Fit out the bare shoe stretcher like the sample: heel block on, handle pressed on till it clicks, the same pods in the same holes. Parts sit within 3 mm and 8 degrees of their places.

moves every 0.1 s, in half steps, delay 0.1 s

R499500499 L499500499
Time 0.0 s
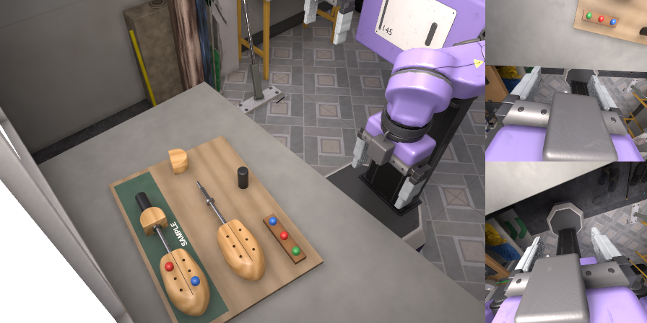C549 R546616451500600500447500585094e536556534 L560633355500600500447500585094e642566367

B505500500
B517500500
B534500499
L490506496 B549500499
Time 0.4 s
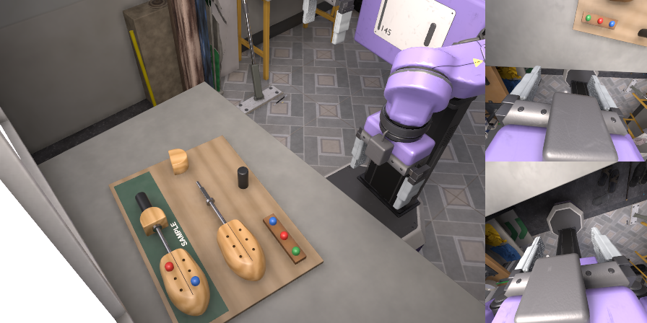C549 R543615448499600500448500585094e531556531 L556632352499600500447500585094e637566364

B557500499
B556500499
B549500499
B535500499
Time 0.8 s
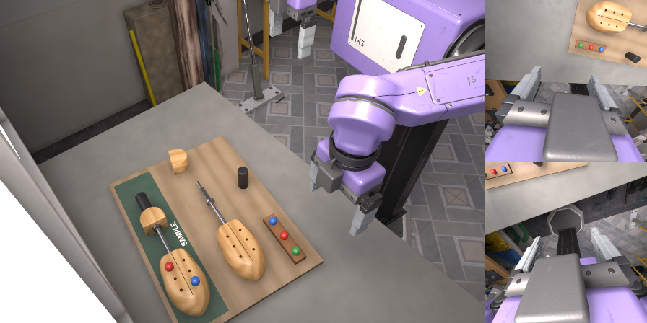C549 R523617437501600500448500585094e517556522 L537634341500600500448500585094e622566355

B517500499
hold
hold
hold
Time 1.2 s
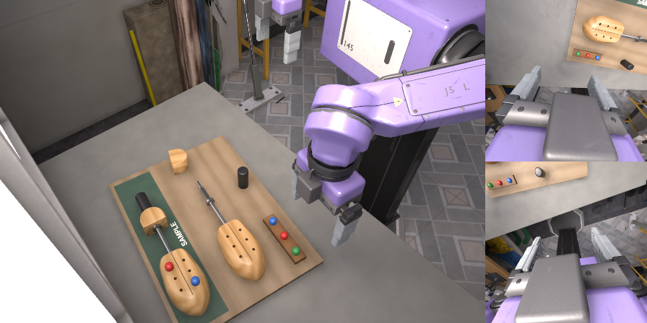C549 R518616434500600500448500585094e509556517 L532634338500600500448500585094e614566350

hold
hold
hold
hold
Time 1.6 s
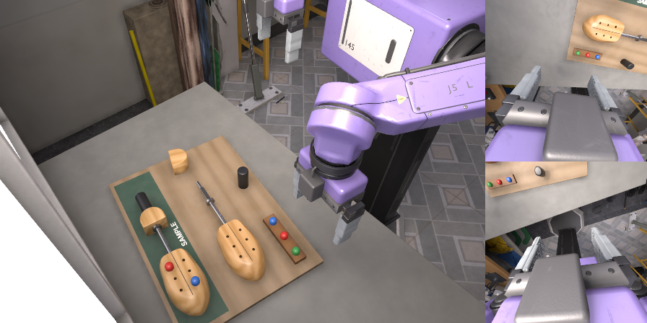C549 R518616434500600500448500585094e510556518 L532634338500600500448500585094e614566350

hold
R482516495497502503480
R458538488497504506500
R427564479494508511500
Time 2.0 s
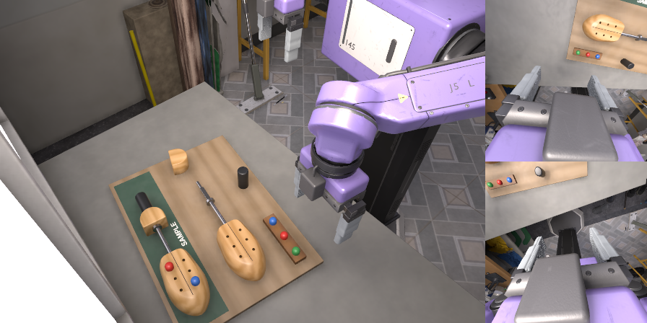C549 R518617434499600500448500586075e509556518 L532633339500600500448500585094e614566350

R404582473491512514500e463532485
R390594470490512518500e458538482
R383600468490514518500e454544478
R379604467488514520500e457544472
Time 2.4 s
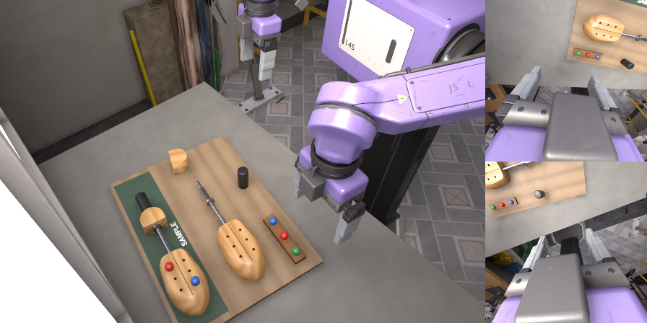C549 R505628430493600496453500588074e505560516 L532633338500600500448500585094e614566350

R379606467488514520500e459546470
R379606467490514521500e461546465
R379604467490514521500e464548463
R379604467491514522500e467550457
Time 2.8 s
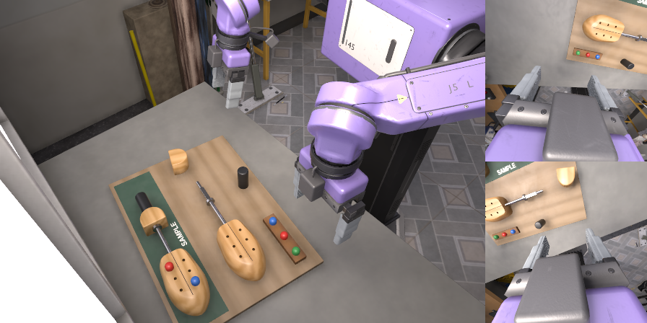C549 R487644425483598492460500591074e499567511 L532633338500600500448500585094e614566350

R379604467491514520500e468554453
R385608470491512520500e470558451
R394608471493510518500e471560450
R413608476e474560453
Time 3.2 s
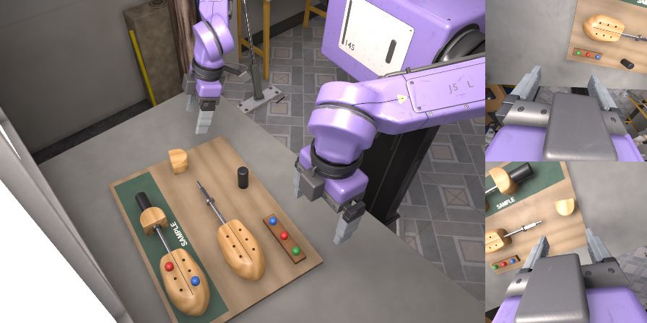C549 R469659421473596490466500594074e494575505 L532633338500600500448500585094e614566350

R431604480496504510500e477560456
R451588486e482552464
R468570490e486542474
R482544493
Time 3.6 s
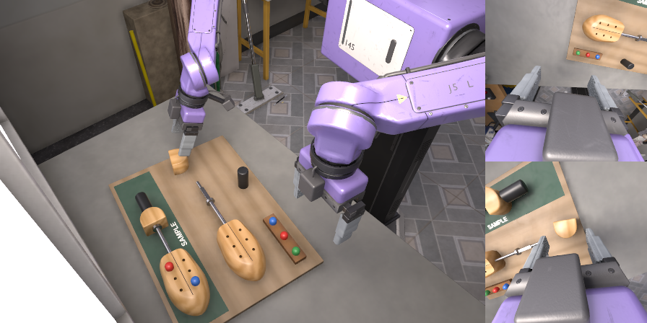C549 R458674418468594489468500595074e490583498 L532633338500600500448500585094e614566350

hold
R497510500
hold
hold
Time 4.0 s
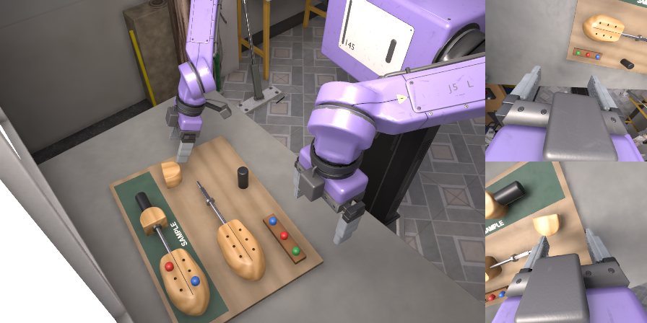C549 R457678417467594489468500595074e489587496 L532633338500600500448500585094e614566350

hold
R497500489500494500500
R493500476500486500500
R488500456500474500500
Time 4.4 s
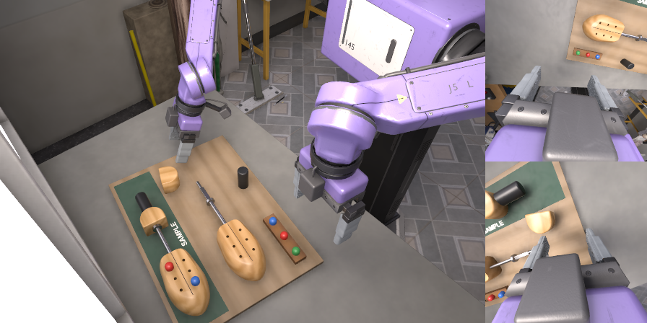C549 R457678417467594489467500595074e489587496 L532633338500600500448500585094e614566350

R484500443500466500500
R484500437500464500500
R485502442500466500500
R488500453500472500500
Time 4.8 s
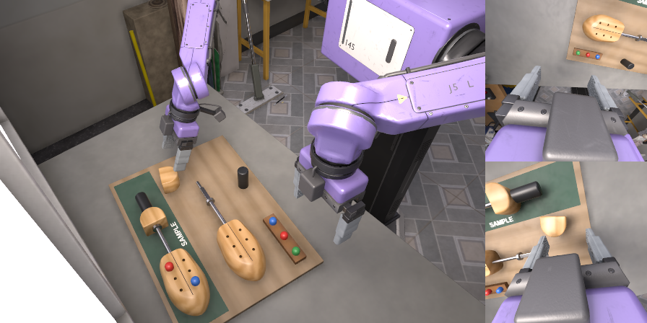C549 R454678409470594484453500588074e488590493 L532633338500600500448500585094e614566350

R492502466500480500500
R495500480
R499500490499494501500
hold
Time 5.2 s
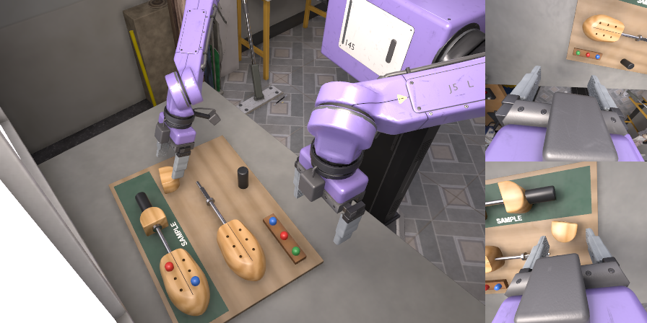C549 R453678404472594481444500583074e488594489 L532633338500600500448500585094e614566350

hold
hold
R499502499500506500500
R497502497500512500500e503502494
